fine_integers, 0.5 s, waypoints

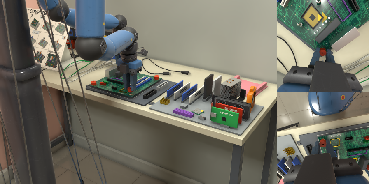R 314 -155 876, 1 0 -100, 0 100 0, 23. L 523 55 861, 0 0 -100, -58 82 0, 24. Base. Camera -798 -1001 1489, 74 53 -42, 58 -82 -3
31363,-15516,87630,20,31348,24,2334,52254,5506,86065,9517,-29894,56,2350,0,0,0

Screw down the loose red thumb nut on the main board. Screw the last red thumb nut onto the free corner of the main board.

31405,-15506,87617,52,31344,16,1727,52241,5558,85930,-1864,-31348,61,1631,8,-9,-1
